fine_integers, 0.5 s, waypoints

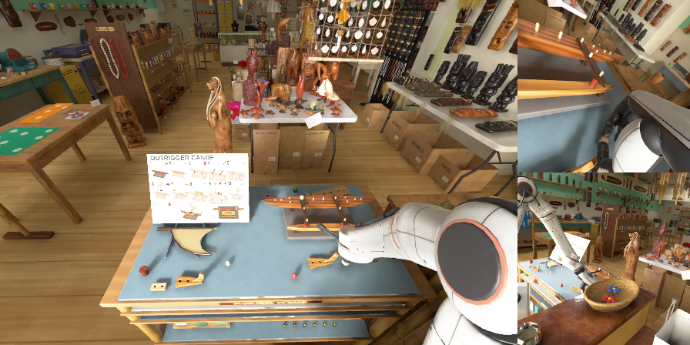R 540 32 12, 0 0 -100, 89 -45 0, 0, tips 25 51 153, 26 82 155, 9 62 98, -14 57 88, -30 56 79. Base. Camera 21 190 758, 72 30 -62, 38 -92 0
53977,3170,1152,26707,16503,-37,0,2466,5084,15329,2574,8221,15542,915,6162,9827,-1414,5717,8757,-2986,5631,7911,0,0,0

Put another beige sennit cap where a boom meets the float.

56144,4130,8209,26892,15954,123,51,2555,5833,15069,2657,7595,15246,926,6257,9027,-1391,5894,8081,-3036,5839,7302,3,-7,-2
